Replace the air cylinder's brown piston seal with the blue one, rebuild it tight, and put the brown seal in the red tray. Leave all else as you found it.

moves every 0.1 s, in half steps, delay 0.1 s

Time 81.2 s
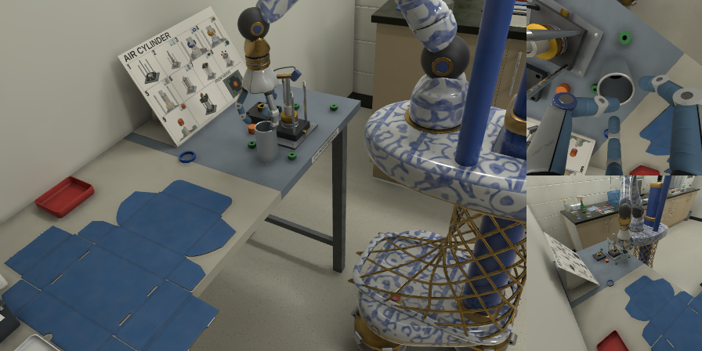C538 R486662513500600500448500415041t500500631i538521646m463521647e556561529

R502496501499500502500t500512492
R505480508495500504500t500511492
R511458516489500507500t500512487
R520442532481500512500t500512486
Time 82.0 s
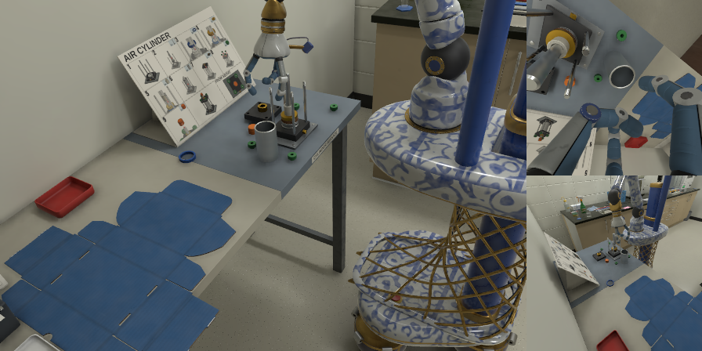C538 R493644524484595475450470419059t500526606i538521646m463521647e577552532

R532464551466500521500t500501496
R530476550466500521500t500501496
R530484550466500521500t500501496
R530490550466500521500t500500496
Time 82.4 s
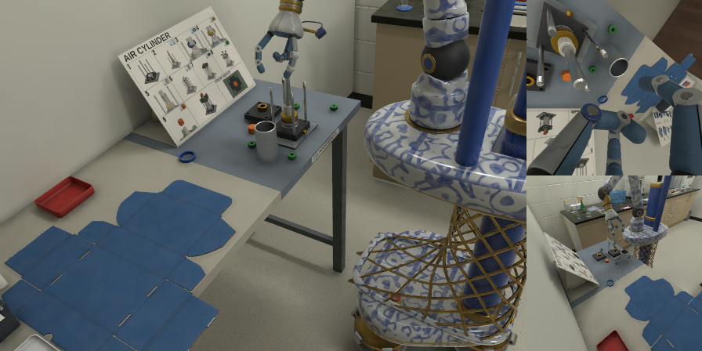C538 R499638534470583453457444429060t500527601i538521646m463521647e585551534

R530498550467500519500t500500498
R528516546469500518500
R524538537474500514500t500500501
R515566521483500508500
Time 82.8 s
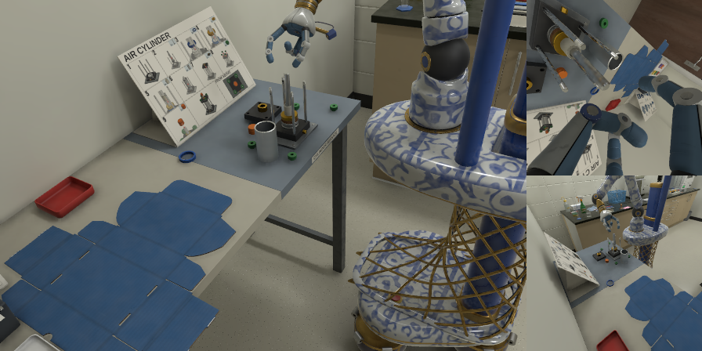C538 R505641543460565436466424444060t500527599i538521646m463521647e587555546

R506586509t500501502
R502580501t500501502
R501558498t500501502
R501532498
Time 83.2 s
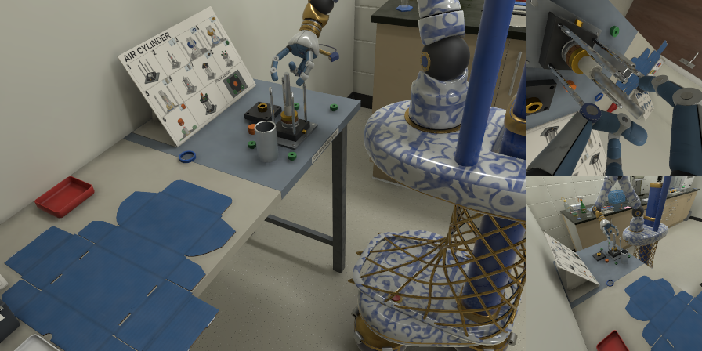C538 R506657544459562433467422447060t500528601i538521646m463521647e583561559

Rt500500501
hold
hold
R498522499
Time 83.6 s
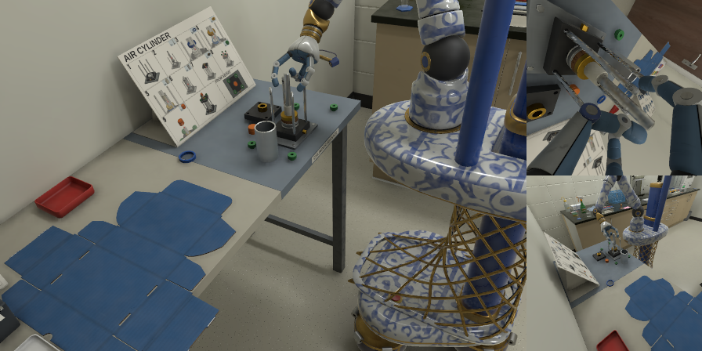C538 R506658544459563434467422447060t500528602i538521646m463521647e583562559

R498548499
R498572499
R498584496
R498576496
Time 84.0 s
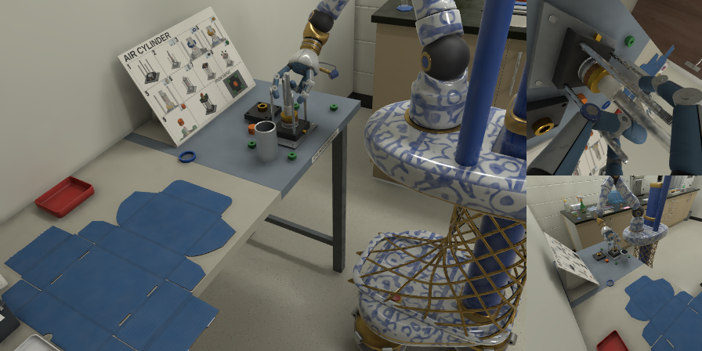C538 R505670543459562434467422447060t500529602i538521646m463521647e581567566

R499558497
R501530498
hold
R501500498
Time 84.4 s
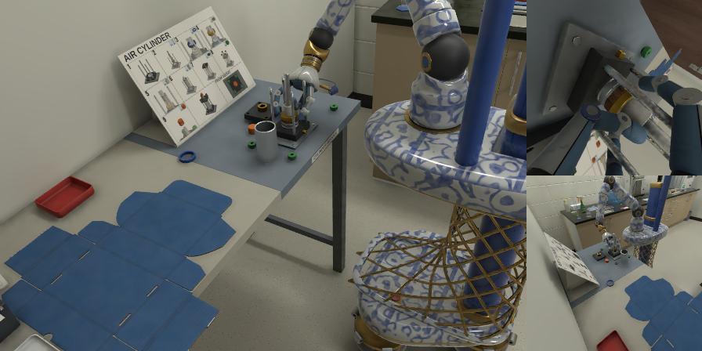C538 R505680543459562434467422447060t500528603i538521646m463521647e577575574

hold
Ri492496500m509495500
Ri491495500
Ri491495500
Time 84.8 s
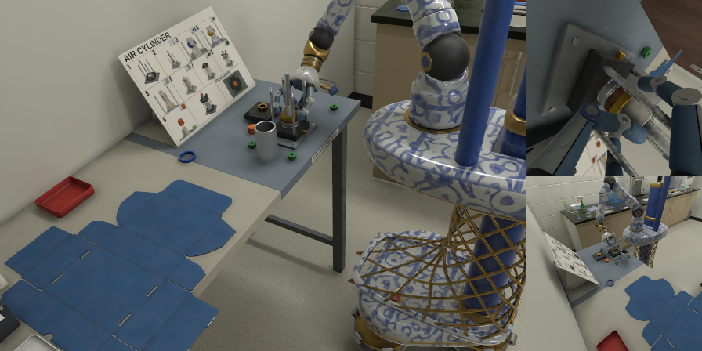C538 R505680543459563434467422447053t500529602i533519646m468518647e577575574

Rm505497500
Ri494497500m508496499
Ri492496500m510495499
Ri490496499m512495498
Ri488495498m513495497
Ri487495496m514496496
Ri487496496
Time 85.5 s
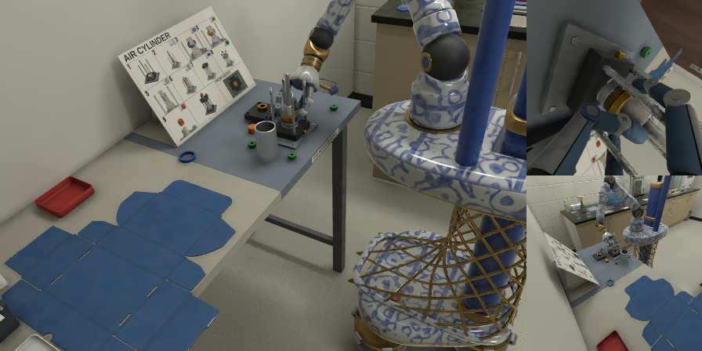C538 R505680543459563434467422447048t500529602i530516648m470516648e577575574

hold
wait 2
R500500500
R500496500
R500492500
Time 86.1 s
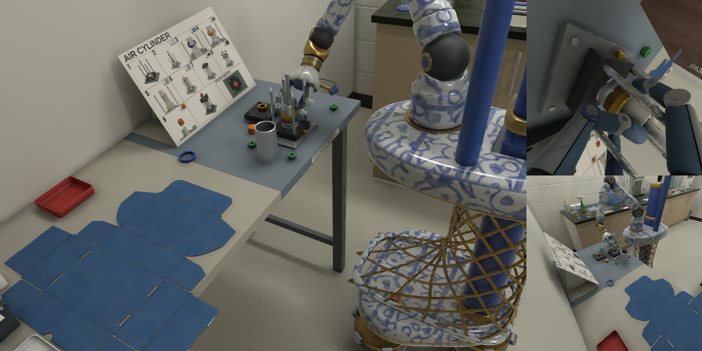C538 R505679543459563434467422447048t500529602i530516647m470516648e577575573

R500486500
R500474500
R500460500
R502442501
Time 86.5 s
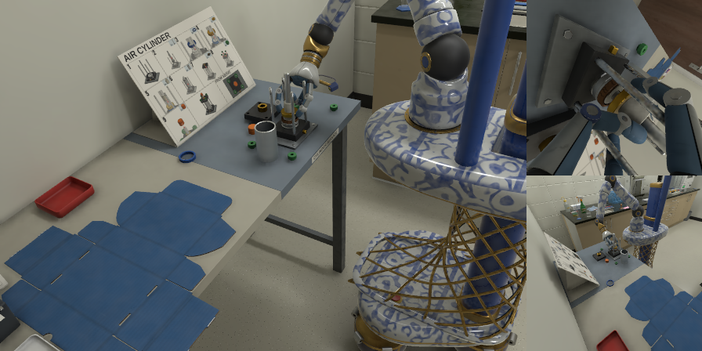C538 R505674543459563434467422447047t500528603i530515647m471515647e579571570

R502424501
R502416501
R502410501
R500410500
